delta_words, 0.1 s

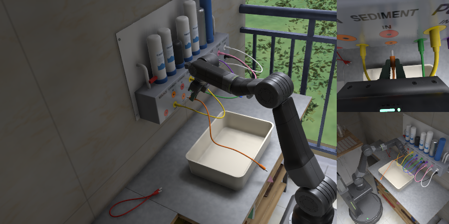R 8 863 1309, -35 91 24, 56 0 83, 12. Base. Camera 1992, -8 58 81, 99 13 0

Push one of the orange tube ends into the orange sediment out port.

R left 9 away 6 tipaway 0 close 12 B500500500
